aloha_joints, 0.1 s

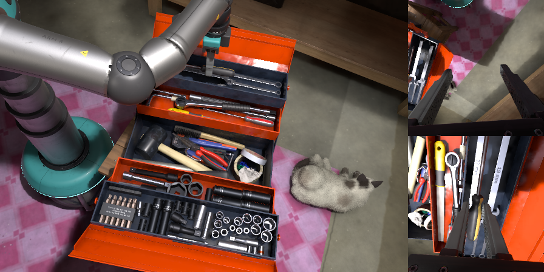R joints 77 37 -78 79 78 -90 68, 497 -180 233, 4 0 -100, 47 88 2, 21. L joints 110 37 -86 96 108 -104 62, 398 118 442, 0 0 -100, 0 100 0, 80. Torso joints 265. Camera 228 -680 897, 24 41 -88, 93 -35 9
[1.924, 0.649, -1.494, 1.678, 1.890, -1.824, 1.080, 1.00, 1.347, 0.646, -1.364, 1.372, 1.353, -1.572, 1.194, 0.26, 0.265]

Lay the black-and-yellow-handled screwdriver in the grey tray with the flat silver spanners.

[1.925, 0.648, -1.494, 1.677, 1.891, -1.825, 1.081, 1.00, 1.328, 0.609, -1.374, 1.409, 1.342, -1.572, 1.261, 0.00, 0.264]
